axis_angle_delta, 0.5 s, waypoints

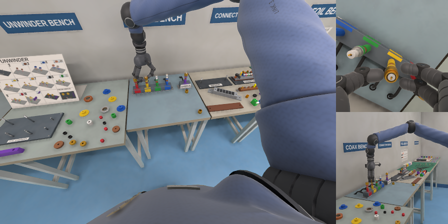R 836 12 107, -1 0 -100, -47 88 0, 27, tips 0 -26 159, 15 24 160, -15 24 160. Base. Camera 133 -17 563, 63 -12 -77, -18 -98 0

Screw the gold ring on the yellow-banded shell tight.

position: 0.1 0.0 0.0; rotation: 0.00 0.00 1.00 59.9; gripper: 2.7; thumb: 0.0 0.0 0.0; index: 0.0 0.0 0.0; middle: 0.0 0.1 0.0
